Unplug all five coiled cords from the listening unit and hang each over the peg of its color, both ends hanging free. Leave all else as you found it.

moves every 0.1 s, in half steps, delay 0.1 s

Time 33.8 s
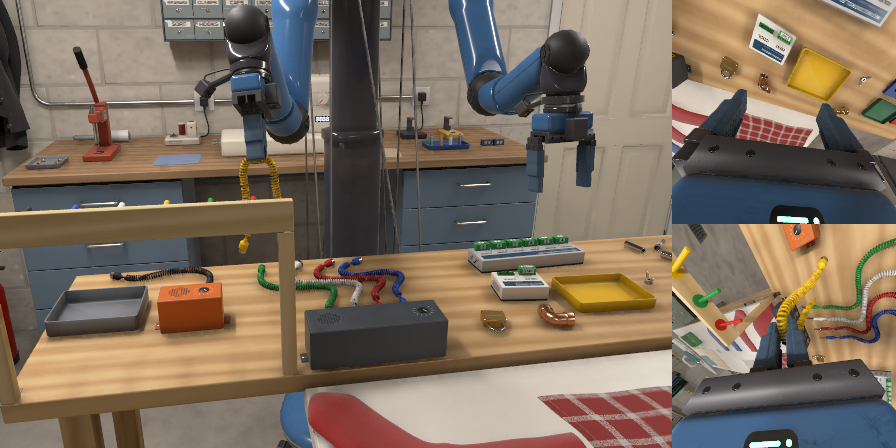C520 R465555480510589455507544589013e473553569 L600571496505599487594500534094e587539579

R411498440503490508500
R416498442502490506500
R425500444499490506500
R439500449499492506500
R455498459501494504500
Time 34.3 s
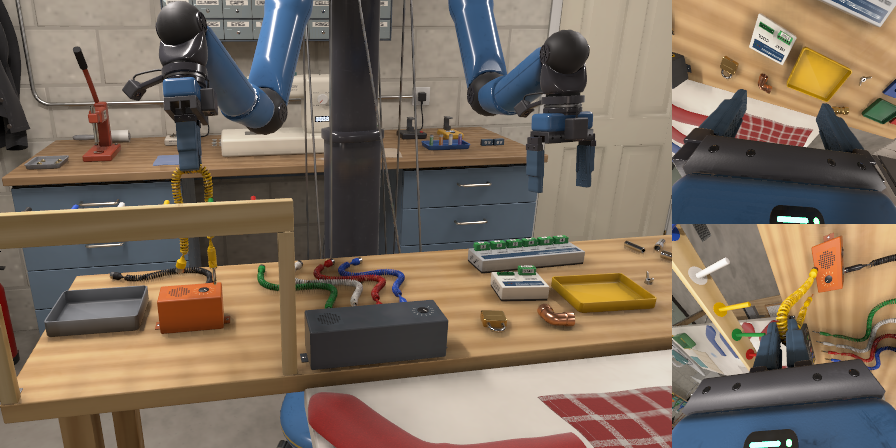C520 R442555464509590458495543590013e462545554 L600571496505599487594500534094e587539579

R469498471501496504500
R485498484
hold
R501500502
hold
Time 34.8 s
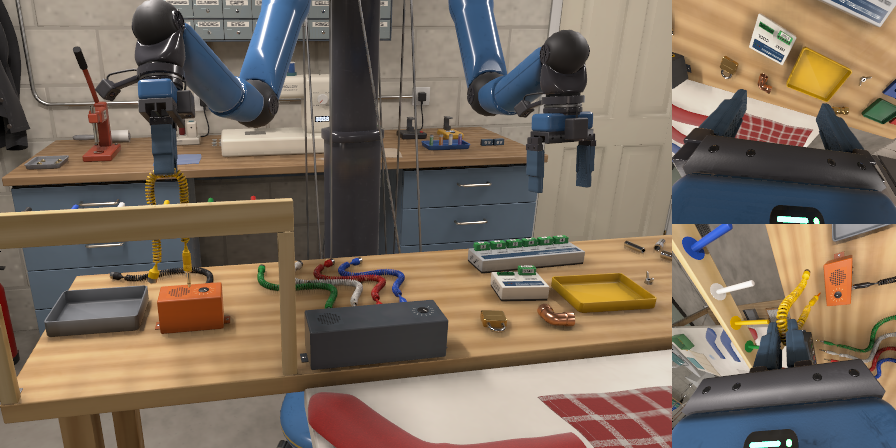C520 R437555458508591459492542590013e458540548 L600571496505599487594500534094e587539579

hold
hold
hold
hold
R505500478503500500500
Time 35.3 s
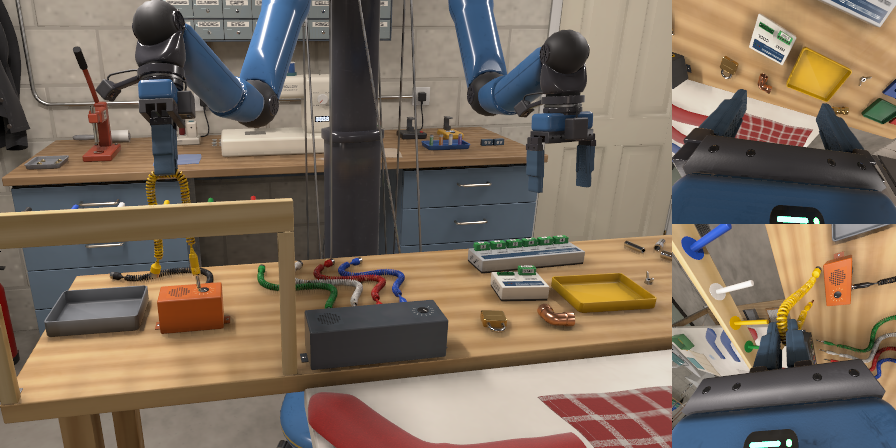C520 R437555458508591459492542590013e458540548 L600571496505599487594500534094e587539579

R511502453506500501500
R514502438507500502500
R513504433507498502500
R513506436507500502500
R513506446507500502500
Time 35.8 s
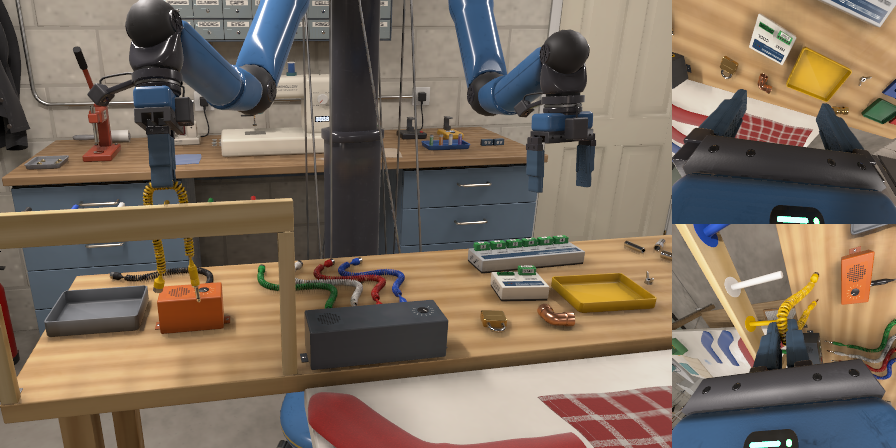C520 R439556444507593464491536593013e458532538 L600571496505599487594500534094e587539579

R509510463506500501500
R504514476503500500510
R501510489500500500509
hold
hold
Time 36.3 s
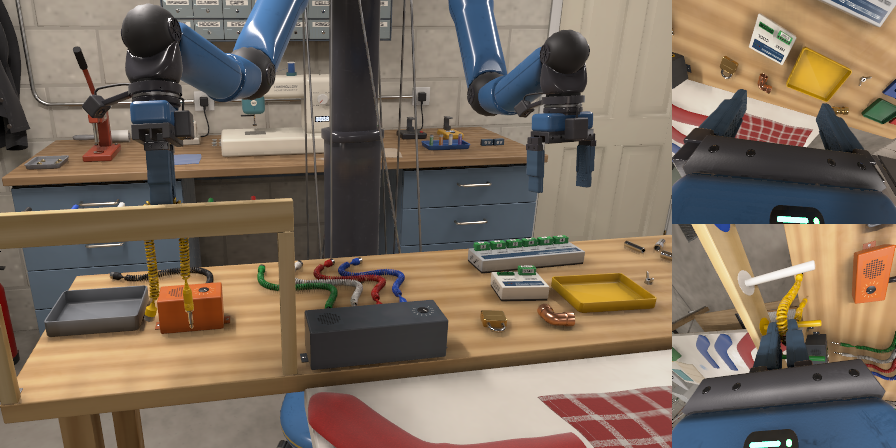C520 R441559436507595468491532594018e458524529 L600571496505599487594500534094e587539579

hold
hold
hold
hold
hold
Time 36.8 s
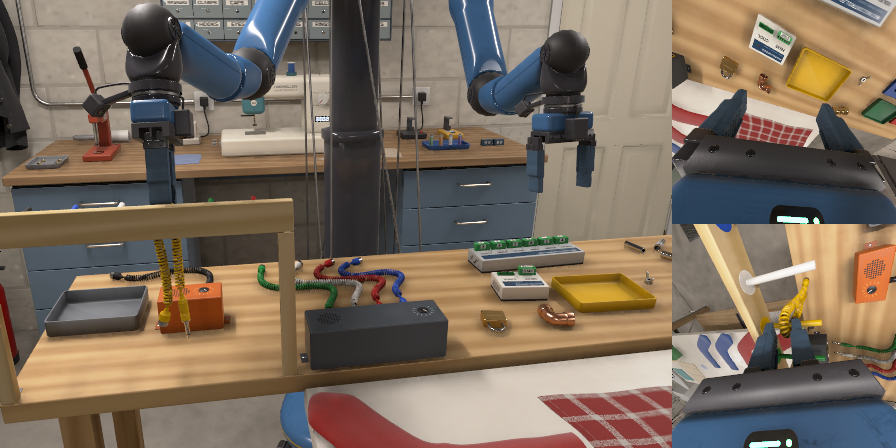C520 R441559436507594468491533594022e458524530 L601571496505599487594500534094e587539579

R495480522500500500505
R490466546
R488478571496504498500
R488500591492506496500
R497514602488506494500
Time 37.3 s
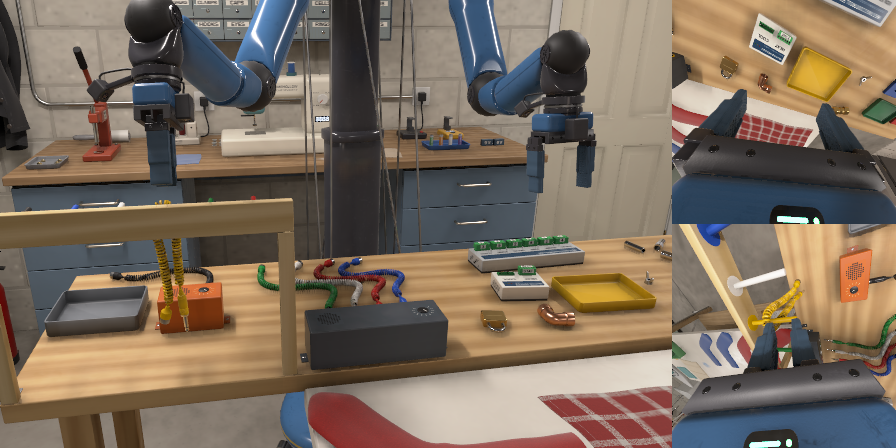C520 R439555448507594465493535593025e458530535 L600571496505599487594500534094e587539579

R513520600489508493500
R535526589491508495500
R558532576491506495500
R575534563496508495500
R585534552502508496500
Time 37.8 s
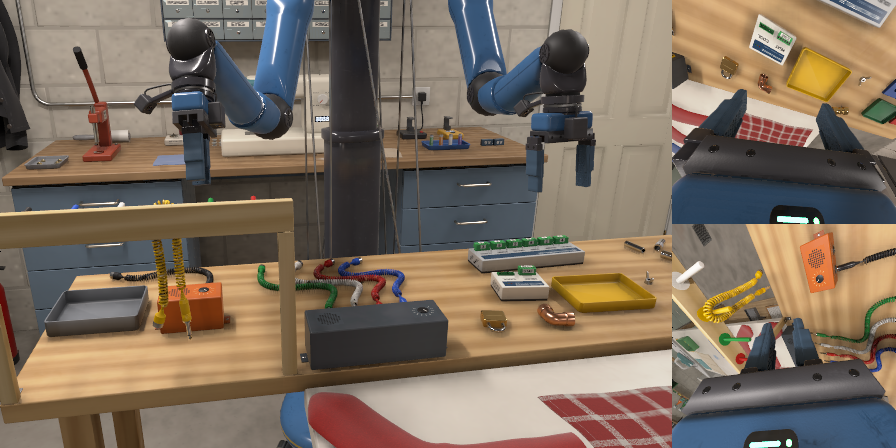C520 R448562472509589456501544590027e464549560 L600571497505599487594500534094e587539579

R589536547509508498500
R589536547513508500500
R589536547513506500500
R589536547512506498500
R587534548512508498500
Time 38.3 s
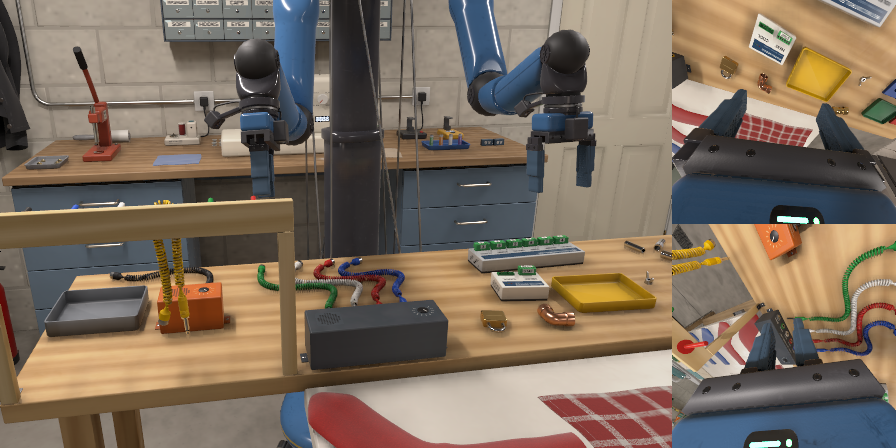C520 R472572485506593463509536593027e475555575 L600571496505599487594500534094e587539579

R587534548513508500500
R589536547514508499500
R589536547514508499500
R589534547513506500500
R589534547513506500500
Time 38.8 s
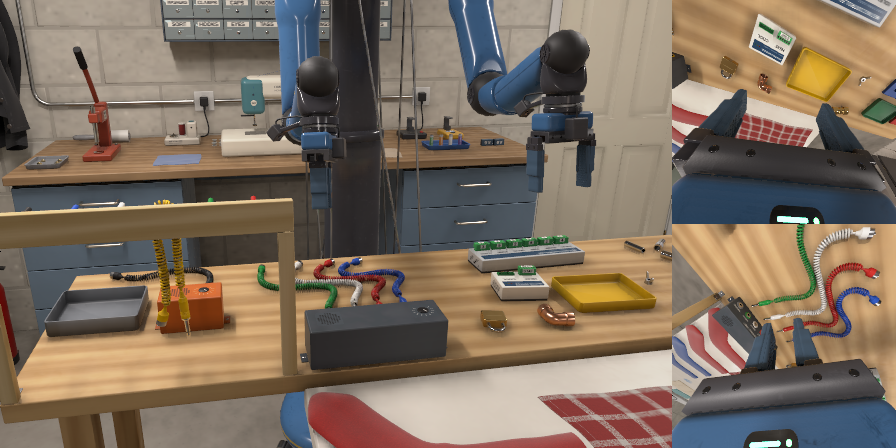C520 R496581498503597474516525595027e480557584 L600571496505599487594500534094e587539579

R589534547512508498500
R586536547513508497500
R583544546514508499500
R579554542513508500500
R571564535512506498500
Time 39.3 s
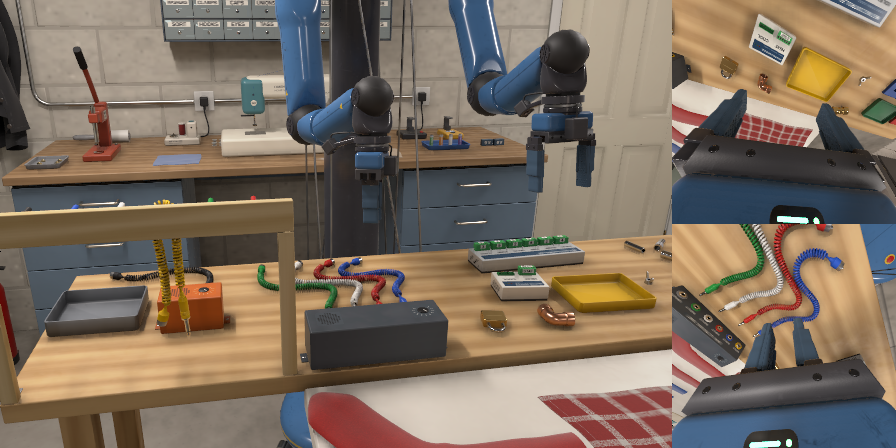C520 R520593511501599486523514596027e483557587 L600571497505599487594500534094e587539579

R561572531513506497500
R546566525510506497500
R530552515509504498500
R516530508504502499500
hold
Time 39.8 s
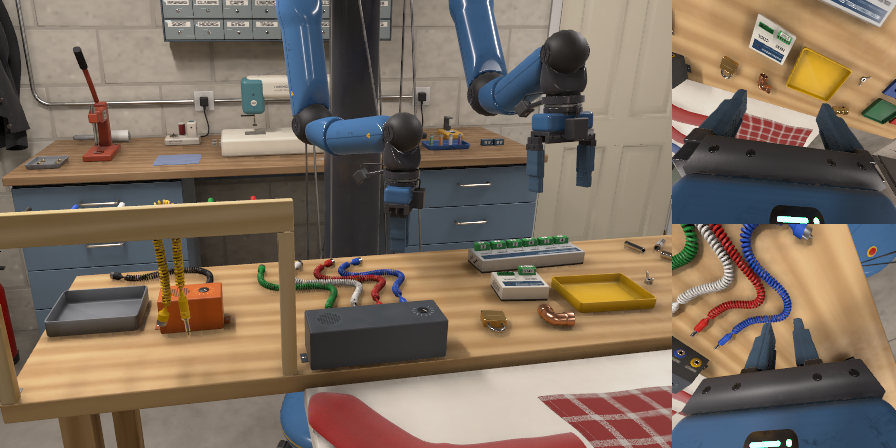C520 R533609518501600495528504596027e486557586 L600571496505599487594500534094e587539579

hold
hold
R485522507504502499500
R474544513507504499500
R479552509506502501500
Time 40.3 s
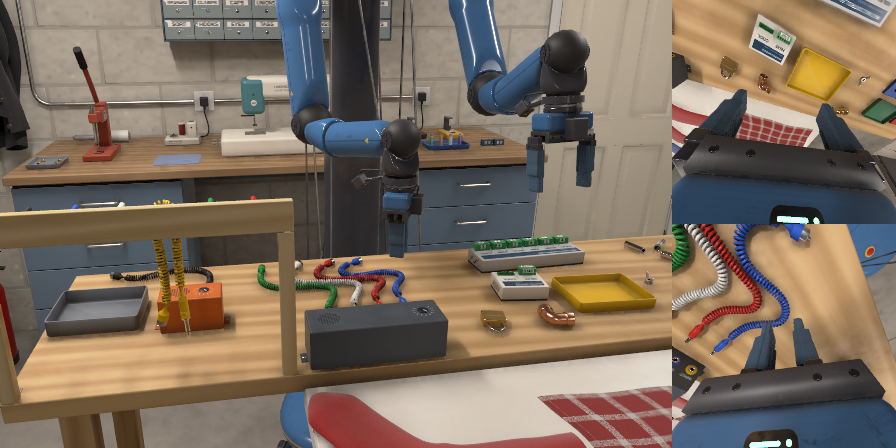C520 R531613519501600497530502596027e486557587 L601571496505599487594500534094e587539579

R491546505506502501500
R497536502
R500526500
R500514500
hold
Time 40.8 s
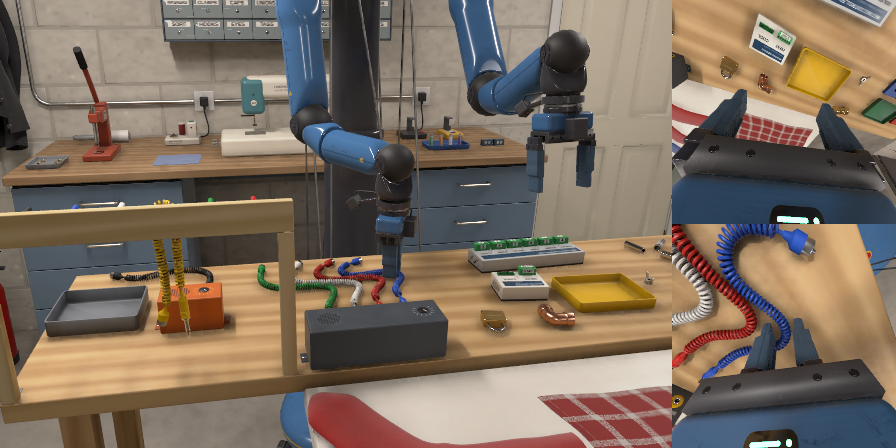C520 R529624520501600500531499595027e485557587 L600571496505599487594500534094e587539579

hold
R498498501500500500473
hold
R500500500
hold
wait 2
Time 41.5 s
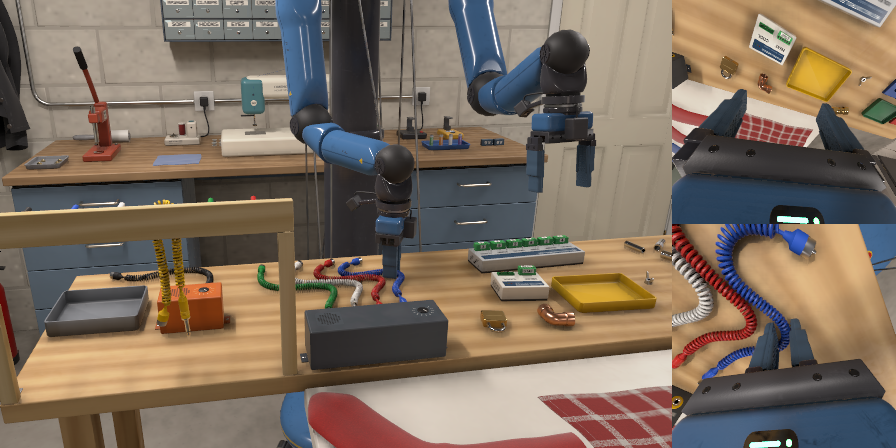C520 R529624520501600500531500595014e485557587 L600571496505599487594500534094e587539579

hold
hold
R496472498494498499500
R493442495490496500500
R492420496486496498500
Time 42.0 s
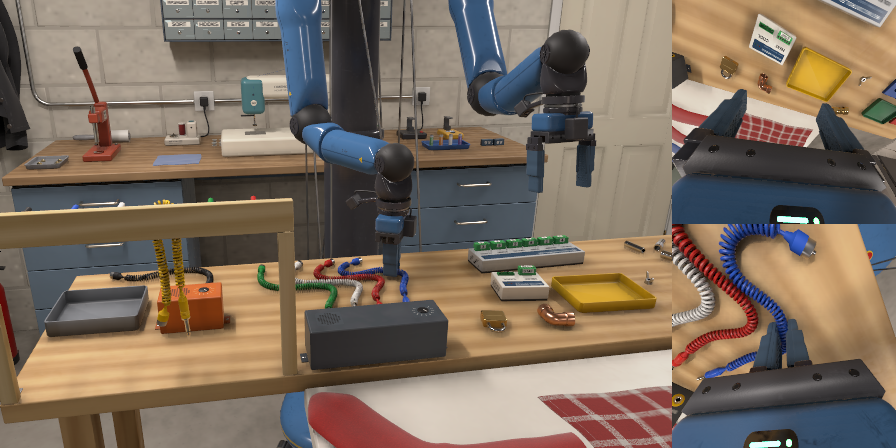C520 R529621520501600499530501595013e485557588 L600571496505599487594500534094e587539579

R489406496483496498500
R488396494482494499500
R488392492482494499500
R487390490480494498500
R484390490480494498500
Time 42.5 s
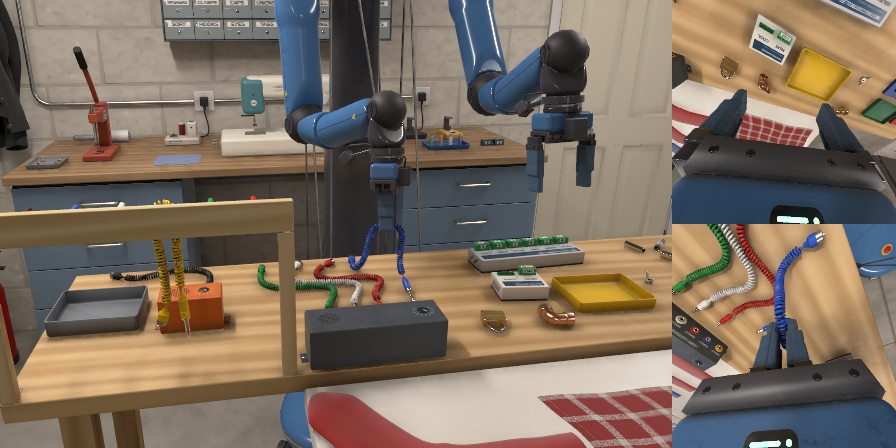C520 R526595518503598483526516595013e482558593 L600571497505599487594500534094e587539579

R476394486479494499500
R467396481479494499500
R452406472480494498500
R439418465480494498500
R422436457479496499500
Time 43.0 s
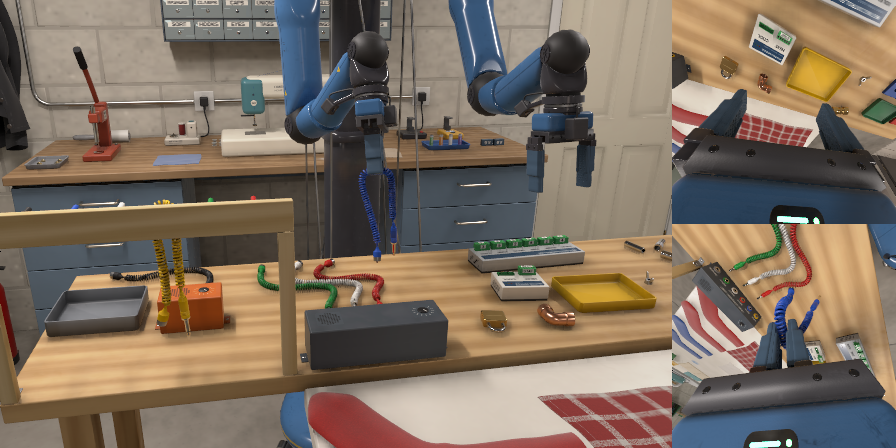C520 R517567513507593464521534592013e482558591 L601571497505599487594500534094e587539579

R411452453480496501500
R406470449486494501500
R405484448490494500500
R404494446494494502500
R402500448499494506500
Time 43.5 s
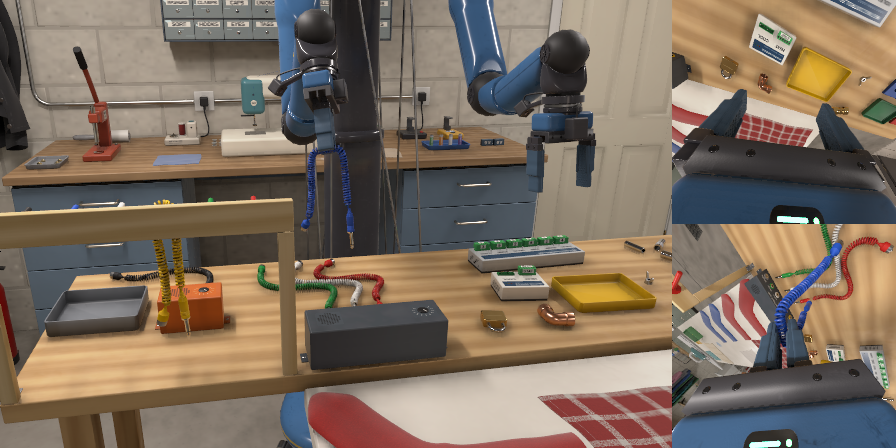C520 R494555500511587451516547587013e479558587 L600571497505599487594500534094e587539579

R402502448502494506500
R402502448504494505500
R403500449501494504500
R403500449501496504500
R402500450502496506500
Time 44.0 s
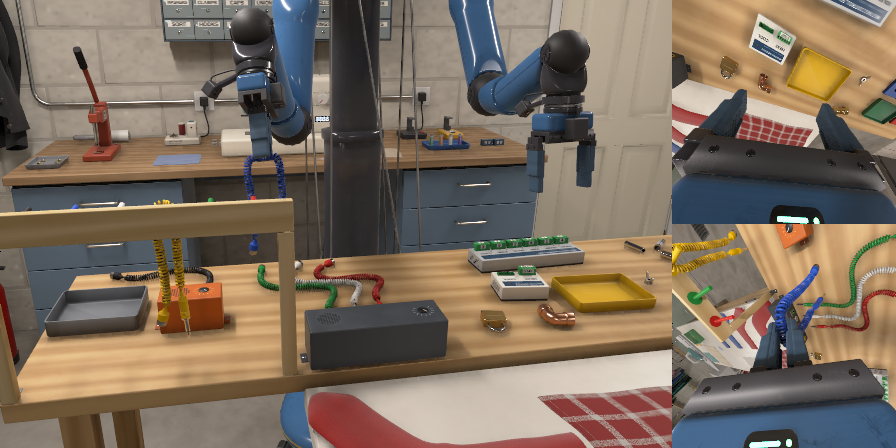C520 R467555485511587453508547588013e473555573 L601571496505599487594500534094e587539579

R402498450502494506500
R403500449501494504500
R404500446501494504500
R404500446502494506500
R405498445504494505500
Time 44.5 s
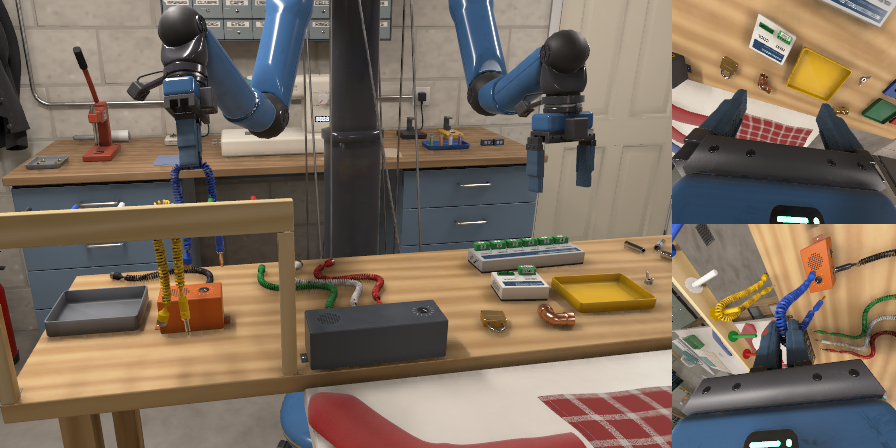C520 R440555471510589455501545589013e460547559 L600571496505599487594500534094e587539579

R407498444501494504500
R411498443501494504500
R424500446501496504500
R436498451501496504500
R450498460501496504500
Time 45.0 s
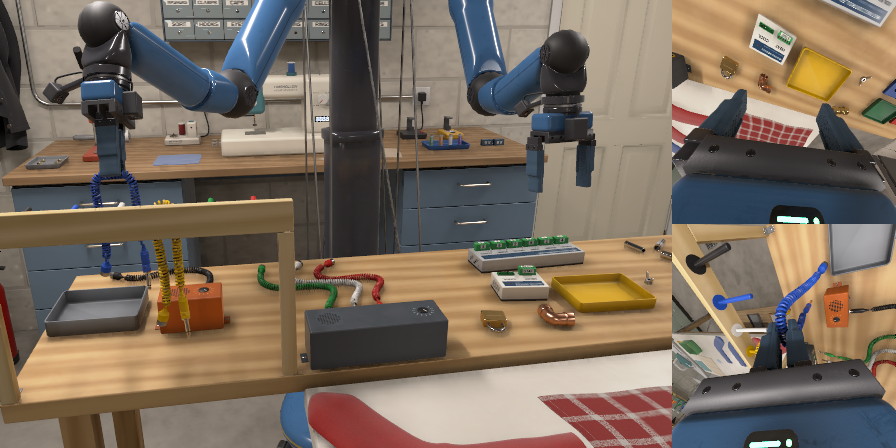C520 R415555456509590458495543590013e446533544 L600571496505599487594500534094e587539579

R466498471
R485500484
hold
hold
hold
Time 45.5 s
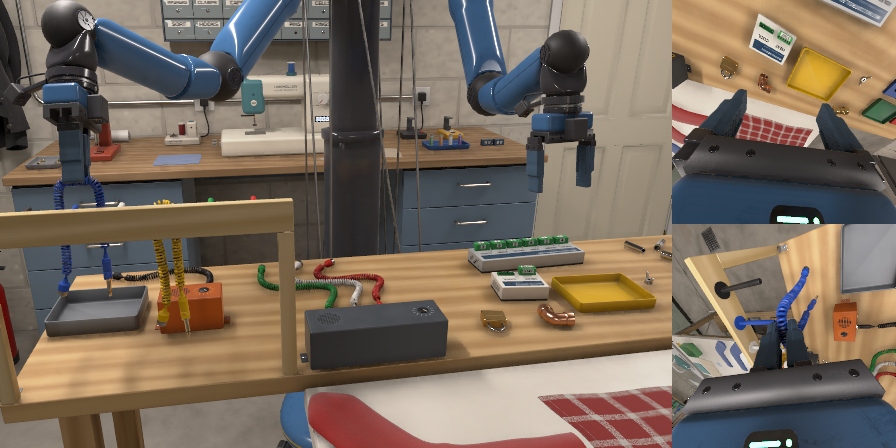C520 R407555449509591458492542590013e441526539 L600571496505599487594500534094e587539579

hold
hold
hold
hold
R505500481504500502500
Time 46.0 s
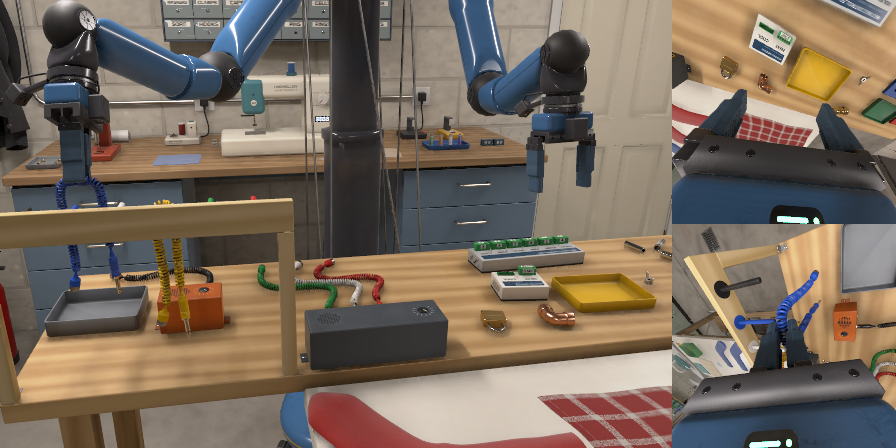C520 R407555449508591458492542590013e442526539 L600571496505599487594500534094e587539579

R509500460507500502500
R510500446507500502500
R511504443507500502500
R512506447507500502500
R508508455507500502500
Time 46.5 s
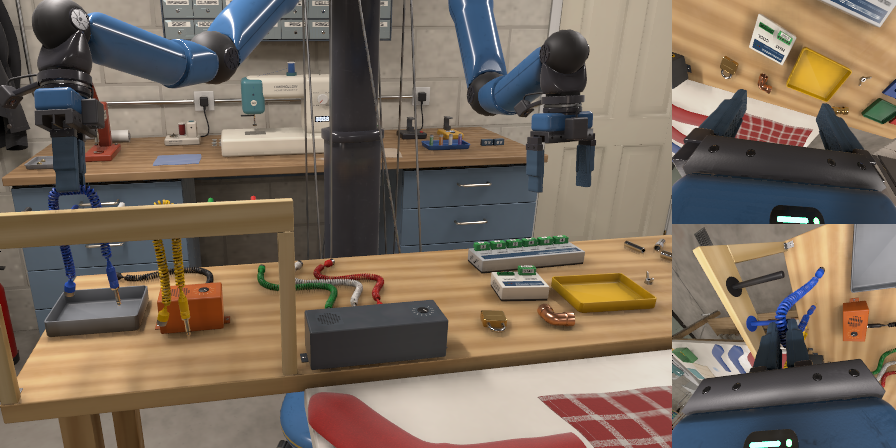C520 R409556438507593464491537593013e442514529 L600571496505599487594500534094e587539579

R506510469506500501500
R503510482504500502510
R502508493501500502509
hold
hold
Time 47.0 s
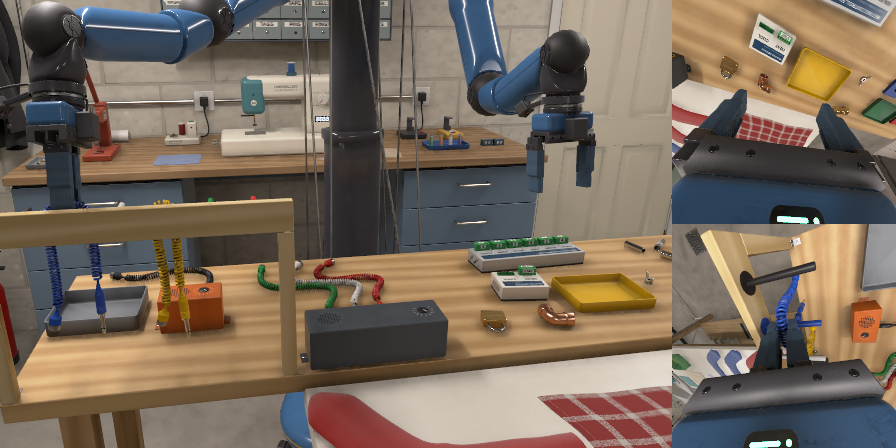C520 R411559430506595468491532594013e441499521 L600571496505599487594500534094e587539579

hold
hold
hold
hold
hold
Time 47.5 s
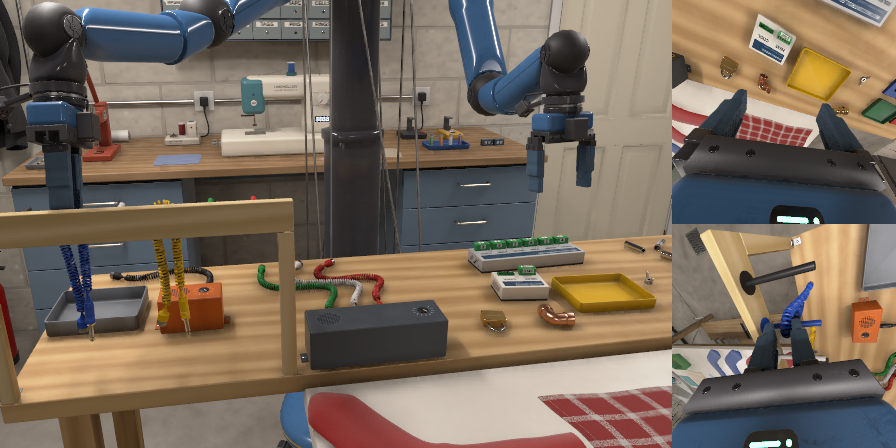C520 R411559430506595468491532594022e441500521 L600571496505599487594500534094e587539579

R495482519500500500504
R491466540
R489476560497502500500
R487496577493502498500
R493510590492502496500
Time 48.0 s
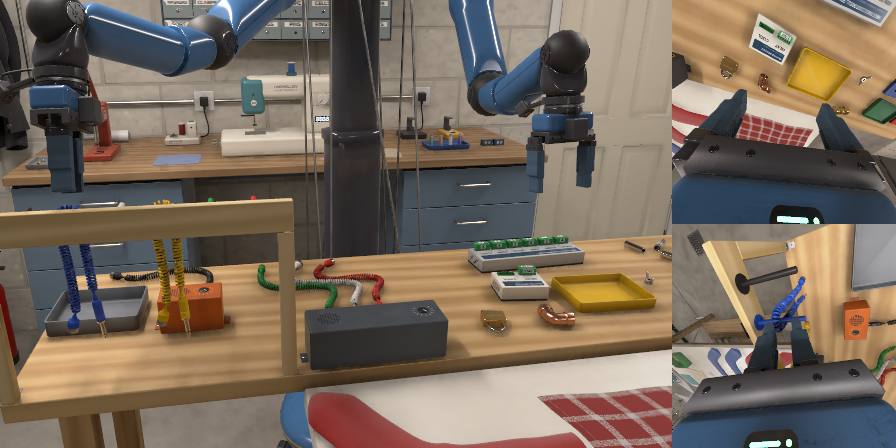C520 R409555438506594467491533594022e442512528 L600571496505599487594500534094e587539579

R508516596491502495500
R529524592489502496500
R554528580489502496500
R574530567492502496500
R586532554495502497500
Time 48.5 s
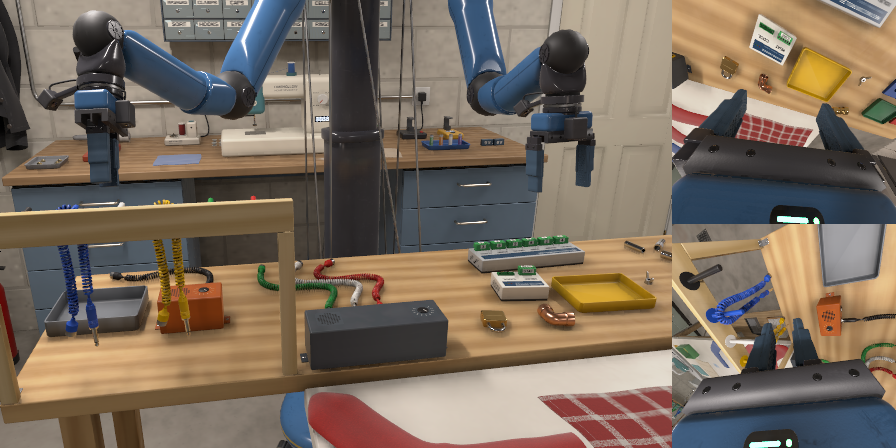C520 R414560462508590458494543590026e448538549 L600571497505599487594500534094e587539579

R595532545499502498500
R595532542506502501500
R596532544511502501500
R593532543513502500500
R593532543513502500500
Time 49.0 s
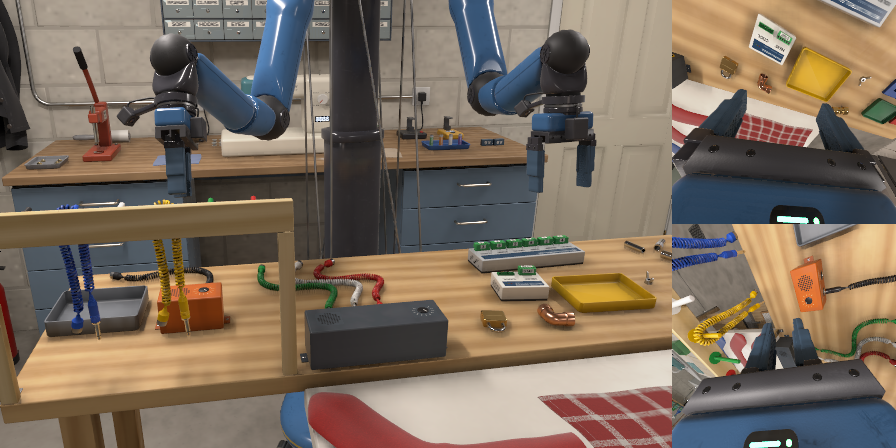C520 R439568475507591459497541591026e463551565 L601571496505599487594500534094e587539579

R595532542513502500500
R595532542513504500500
R593532543511504501500
R593532543510502500500
R593532543512502498500
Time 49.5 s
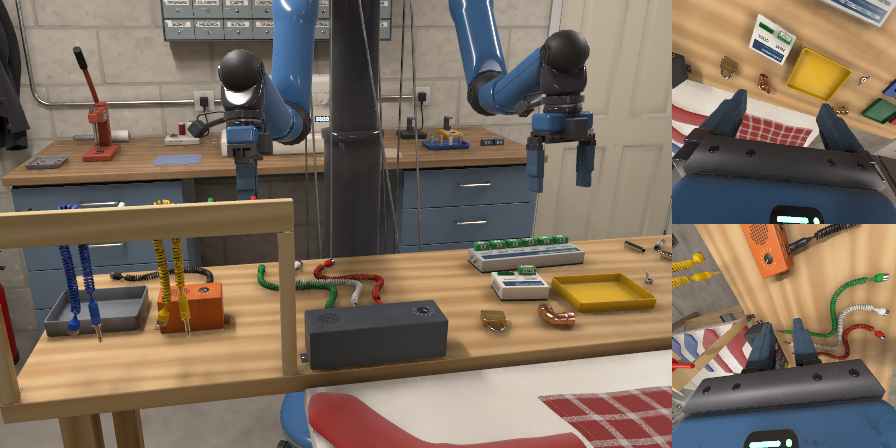C520 R465577487504595469499531595026e474556576 L600571496505599487594500534094e587539579

R593532543513502500500
R593532543511502501500
R593532543511502501500
R593532543513502500500
R592536542513502500500
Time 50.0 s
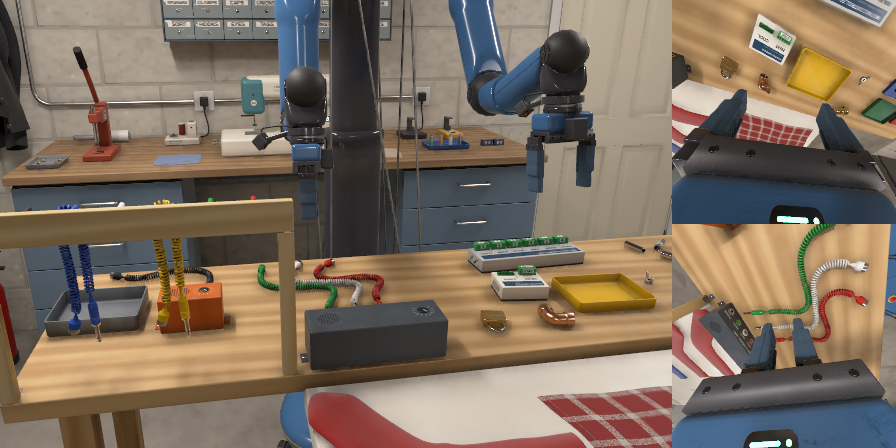C520 R491586499503598480501520598026e479557585 L600571496505599487594500534094e587539579

R588544540511502501500
R581554538510502500500
R573566534512504498500
R560570527512504498500
R543564519509502498500
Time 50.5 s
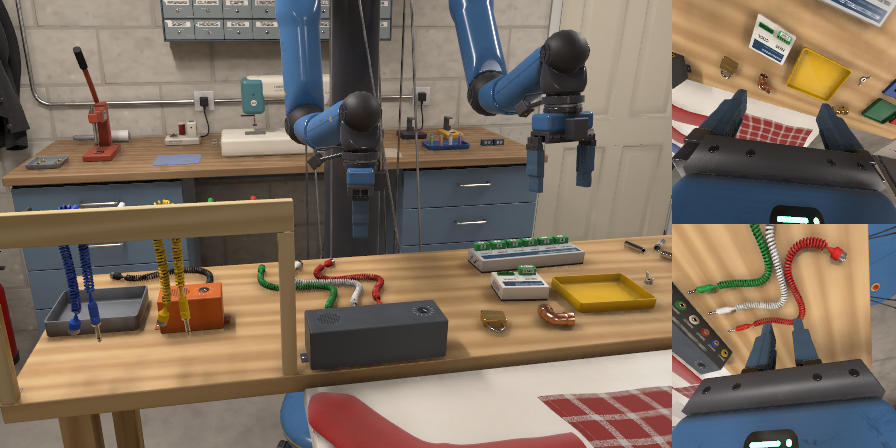C520 R514600510501600490504510599026e482558588 L600571496505599487594500534094e587539579

R528546513506500498500
R512520506503500500500
hold
hold
hold
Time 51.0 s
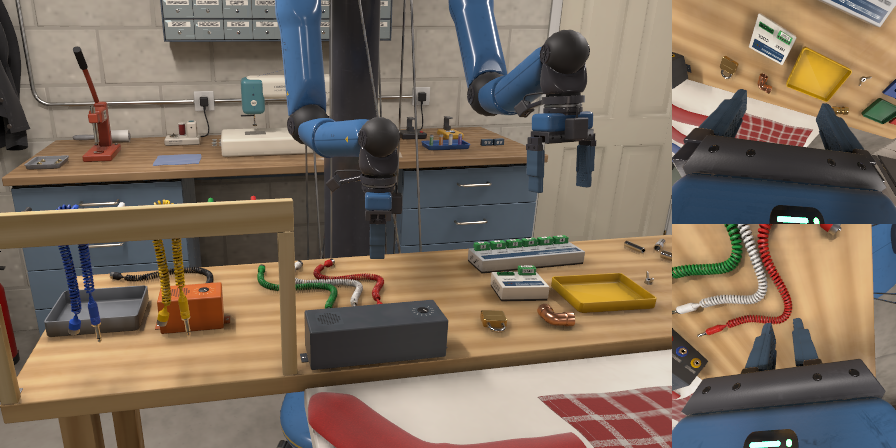C520 R521610513500600495505505600026e484557587 L600571496505599487594500534094e587539579

hold
R487522506504504499500
R477544510507508499500
R482550509506508501500
R489546506506506501500
R495538504
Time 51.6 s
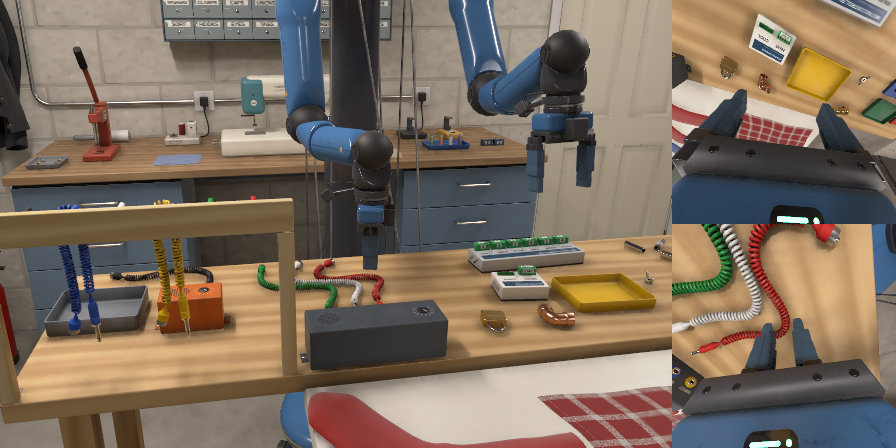C520 R517617514500600499509501600026e483558588 L600571496505599487594500534094e587539579

R500526500
R500512500
hold
R500500500
R500500500500500500474
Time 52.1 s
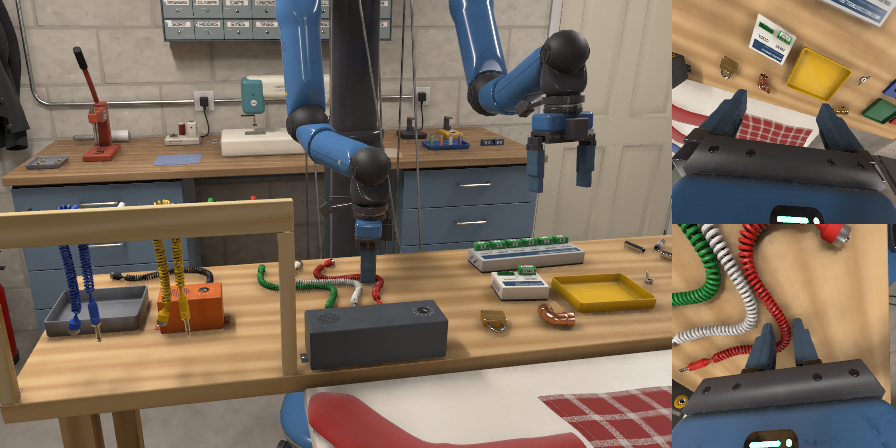C520 R517624515500600500511500599026e483557587 L600571496505599487594500534094e587539579

hold
hold
hold
hold
hold
hold
